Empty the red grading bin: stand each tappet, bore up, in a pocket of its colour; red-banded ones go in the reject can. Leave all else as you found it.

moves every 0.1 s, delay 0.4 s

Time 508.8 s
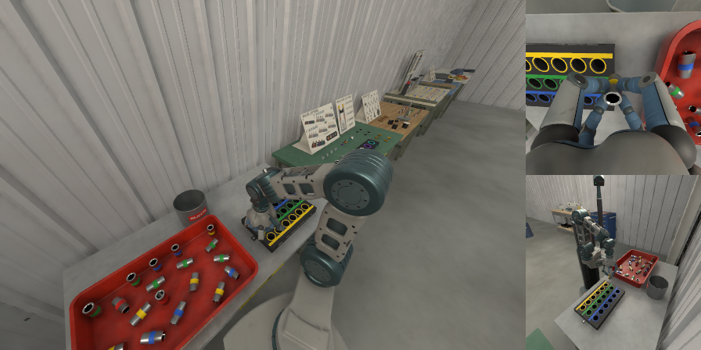C539 R505659355500599511400500503024t500479656i522500657m500522656r478500657e547553307

hold
hold
hold
hold
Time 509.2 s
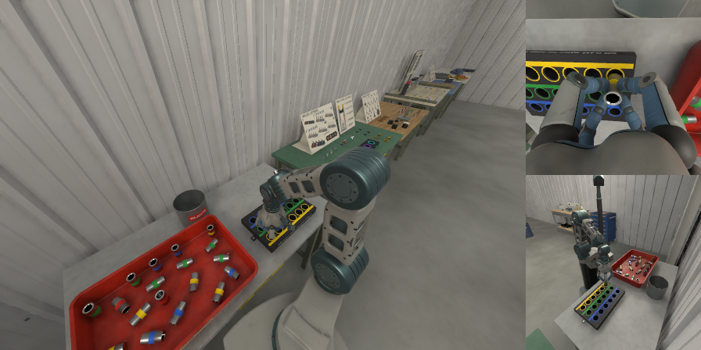C539 R513667360501599511400500502024t500479656i522500657m500522656r478500657e547554311

R500503500
R500507499499500501500
R500509499
R500509500
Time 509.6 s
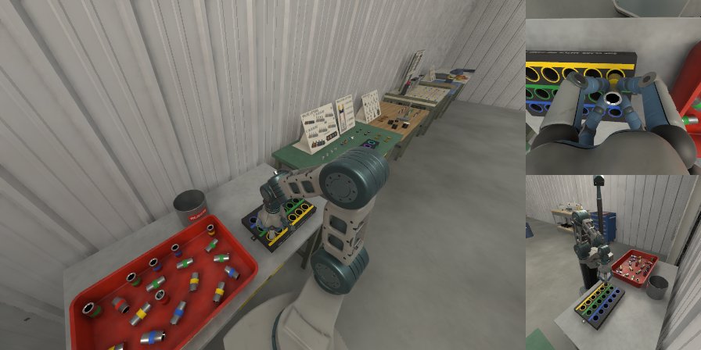C539 R513667360501599511400501503024t500479656i522500657m500522656r478500657e547554311

R500510500
R500511500t500508496i485500493m500486493r514500493
R500511499t500503499i495500498m500495498r505500498
R500509500t500499500i501500500m500501500r499500500e499506504
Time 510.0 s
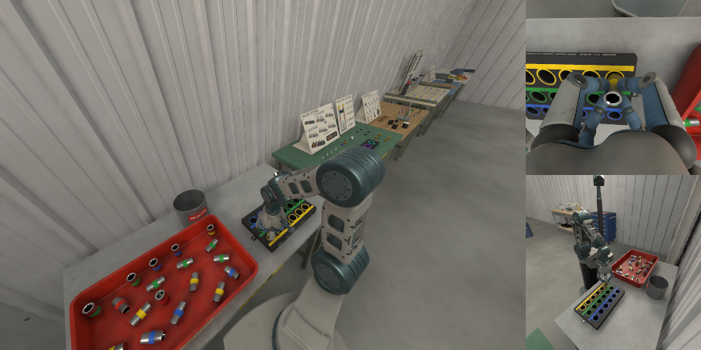C539 R513670360500599510400500503024t500479656i522500657m500522656r478500657e546554313

R500506500t500497500i503500500m500503500r497500500e500504502
Rt500496500i504500500m500504500r496500500
hold
Ri503500500r498500500
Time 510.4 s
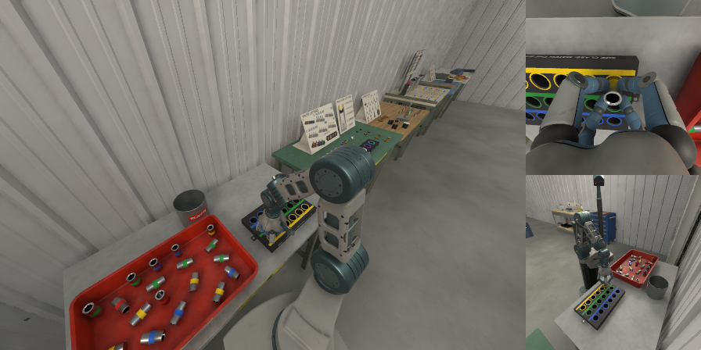C539 R513675359500599510400500502026t500478657i522500657m500522657r478500657e543555316

Rt500498500i502500500m500502500r498500500
R500495500t500498500i502500500r498500500
R499486500m500502500r498500500
R496476497t500498501m500502501
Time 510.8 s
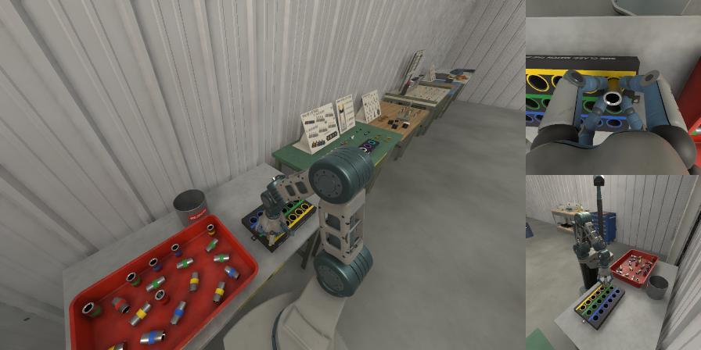C539 R513676360500599510400500503033t500474657i526500657m500526657r474500657e543556317

R489468493
R478469487t500496500i504500500m500504500r496500500
R465478479499500500500m500503500
R455487473498500500500t500497500m500503500
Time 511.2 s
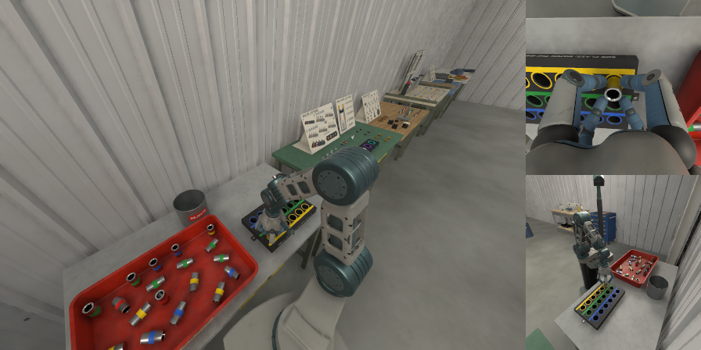C539 R513672360500599510400500503037t500472657i528500657m500528657r472500657e544555315

R451491471497501499500
R451493470
R450495469498500500500
R450497469
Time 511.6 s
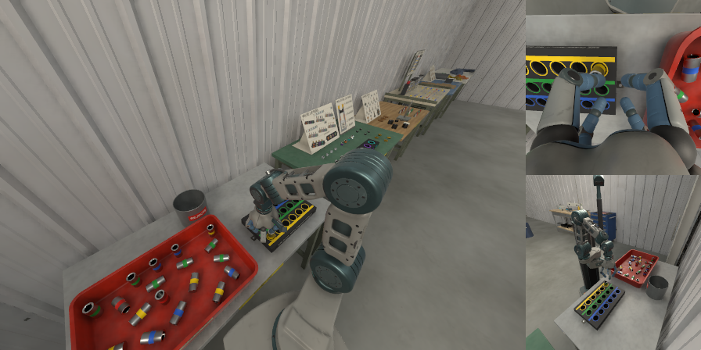C539 R502661353500599510400499502044t500468657i531500657m500532657r468500657e547553309

R450497469498500501500
R450498469
R450499469498500500500
R450500470498500500500
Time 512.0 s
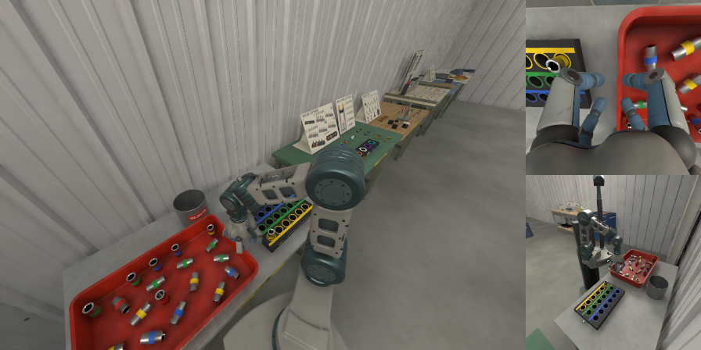C539 R481658340500600508400500503046t500467657i532500657m500533657r468500657e538553311

R450501470498500501500
R450501469498500501500
R450502469e458511495
R450503470498500501500e458513494
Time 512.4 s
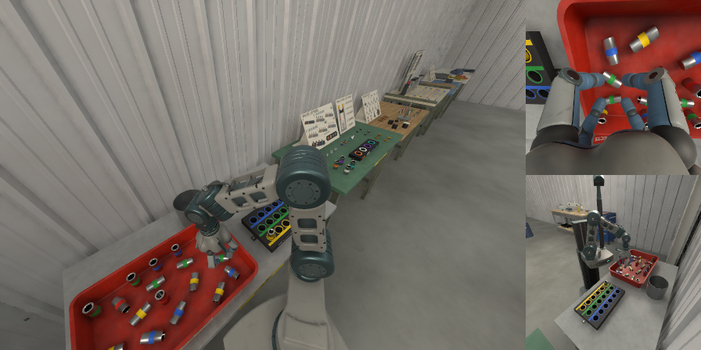C539 R461657327501600505400501504046t500467657i532500657m500533657r468500657e523554312

R451505470e457513492
R452506471498501501500e457515492
R454509471
R463509477499500501500
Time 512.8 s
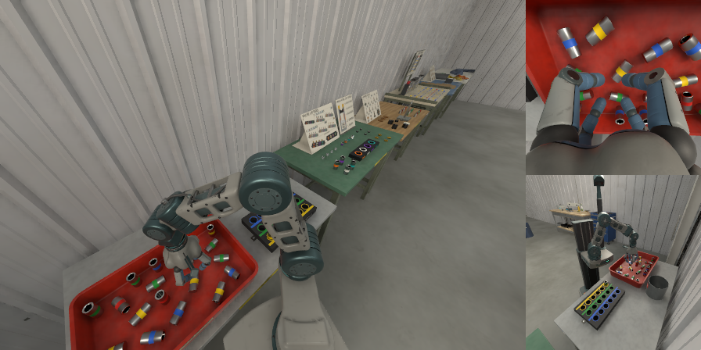C539 R440658314501600503400501504046t500467657i532500657m500533657r468500657e505557311

R475508485
R487505493499500501500
R496502497
hold
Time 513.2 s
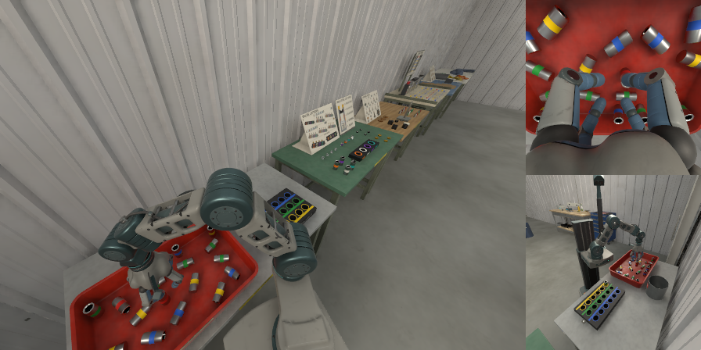C539 R421662301501600501400501505046t500467657i532500657m500533657r468500657e487565307

hold
hold
R500504501
R500510501
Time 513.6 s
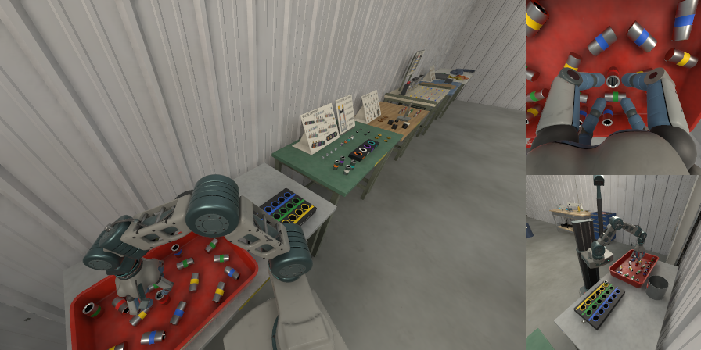C539 R415663298500600500400500505046t500467657i532500657m500533657r468500657e480567305

R501518501
R501524501
R501524501
R500521501t500506500i495500500m500494500r505500500
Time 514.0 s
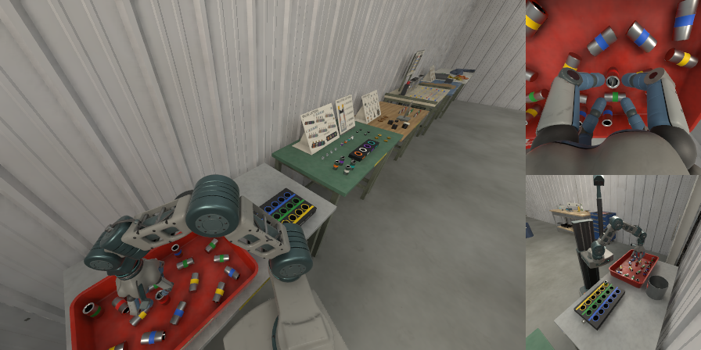C539 R415665298500600500400500505046t500467657i532500657m500533657r468500657e480568305

R500514501t500512500i489500500m500488500r511500500
R500508500t500512500i489500500m500488500r511500500
Rt500505500m500493500
R500501500t500503498i495500498m500495498r504500498
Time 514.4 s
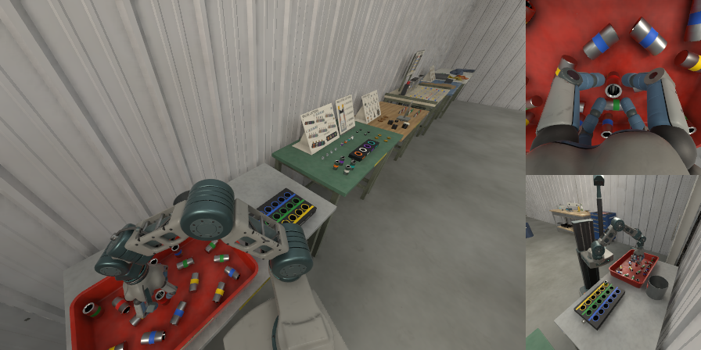C539 R416674299500600500400500505046t500467657i532500657m500532657r468500657e477570305

R500501500t500507496i489500494m500489494r509500495
Rt500509495i487500492m500486492r511500493
Ri487500493m500487493r511500494
R500499500i488500494m500488494r510500495
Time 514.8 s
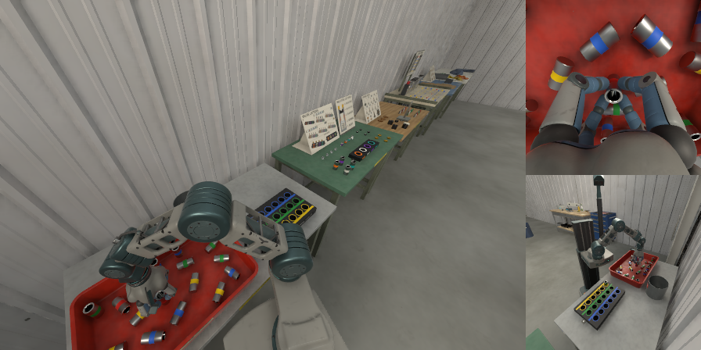C539 R416677299500600500400500505027t500477658i524500658m500523658r478500657e475572305

R500496500t500507497i488500495
R500492500
R500485500
R500479500
R500472500t500508497i487500494m500487494
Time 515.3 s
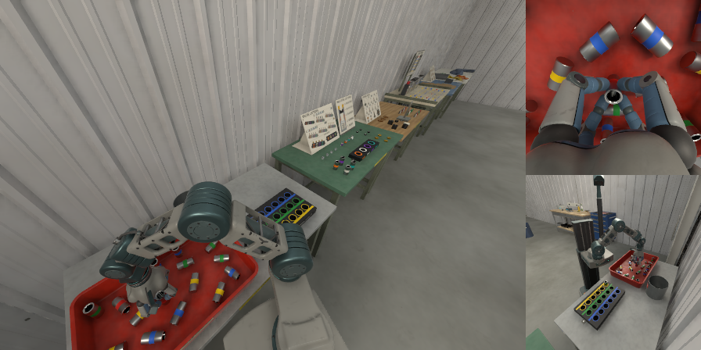C539 R416677299500600500400500505025t500478656i522500656m500522657r479500656e476572305

R500470500t500509495i485500492m500485492r513500494
R500472500t500511495i483500491m500483491r515500493
R500477500i482500491m500482490r516500492
R500484500t500511495m500482491
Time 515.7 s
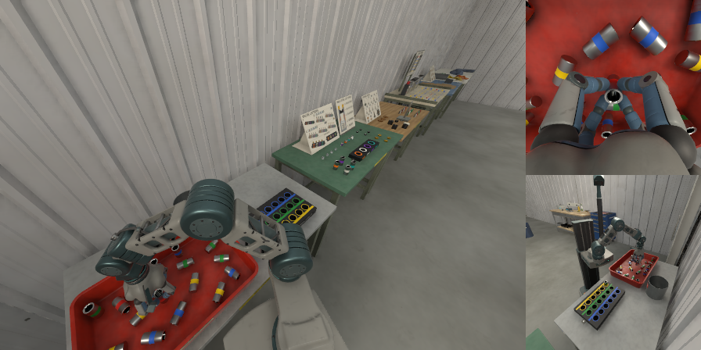C539 R416672299500600500400500505025t500478656i522500656m500522657r479500656e478570305

R500490500
R500495500
hold
hold
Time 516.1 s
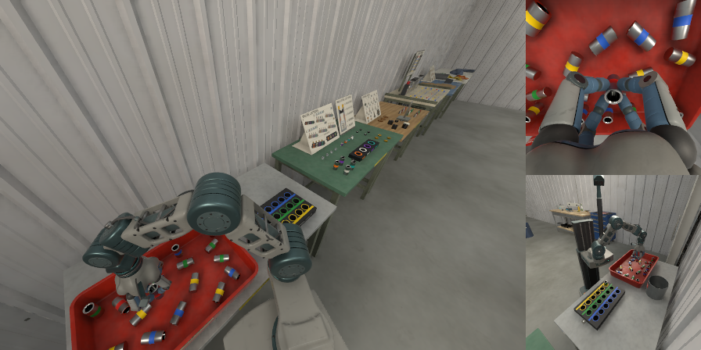C539 R416661299500600500400500505024t500478656i522500656m500521656r479500656e481566306

R500496506500499501500
R499491514501498502500
R499484528501496503500
R498480538502495504500
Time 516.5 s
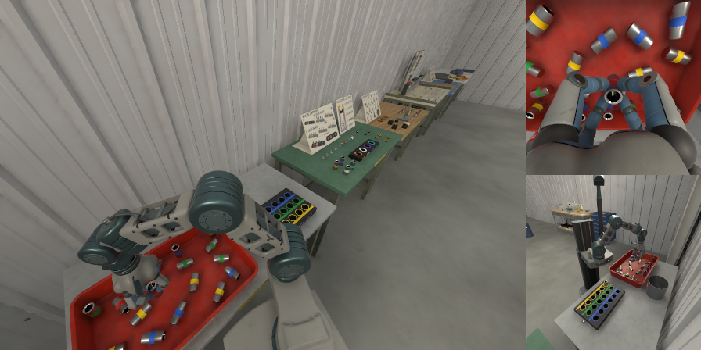C539 R416658299500600500400500505024t500478656i522500656m500521656r479500656e482565306

R497478548503495505500
R497478552503494506500
R496480554503493506500
R496482556503494506500
